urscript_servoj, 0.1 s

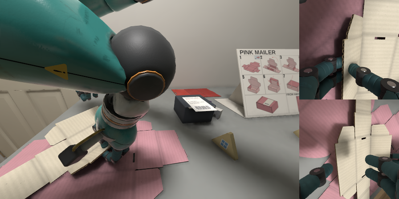R joints 103 28 -99 40 -61 98 18, 546 -136 917, -37 -7 -93, -91 -19 38, 49, tips 0 -34 145, 12 33 146, -12 33 146. L joints 100 5 -94 97 -124 90 129, 376 -115 835, 51 10 -86, 84 16 52, 0, tips 0 7 144, 12 -8 146, -12 -8 146. Torso joints 467. Base. Head -45 25. Camera 172 -65 1049, 64 -64 -42, -71 -71 0
servoj([1.8046, 0.4847, -1.7228, 0.6972, -1.0600, 1.7098, 0.3220]) # right
rq_move(155) # right
set_thumb([0.000, -0.034, 0.145]) # right
set_index([0.012, 0.033, 0.146]) # right
set_middle([-0.012, 0.033, 0.146]) # right
servoj([1.7405, 0.0925, -1.6415, 1.6966, -2.1665, 1.5758, 2.2558]) # left
rq_move(255) # left
set_thumb([0.000, 0.007, 0.144]) # left
set_index([0.012, -0.008, 0.146]) # left
set_middle([-0.012, -0.008, 0.146]) # left
set_torso([0.467])
set_base([0.000, 0.000, 0.0000])
set_head([-0.7849, 0.4375])

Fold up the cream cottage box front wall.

servoj([1.7646, 0.4126, -1.7301, 0.5683, -1.0662, 1.7368, 0.2630]) # right
rq_move(164) # right
set_thumb([0.000, -0.031, 0.145]) # right
set_index([0.012, 0.031, 0.146]) # right
set_middle([-0.012, 0.031, 0.146]) # right
servoj([1.7377, 0.0952, -1.6411, 1.6907, -2.1620, 1.5701, 2.2475]) # left
set_thumb([0.000, -0.010, 0.135]) # left
set_index([0.012, 0.008, 0.139]) # left
set_middle([-0.012, 0.008, 0.138]) # left
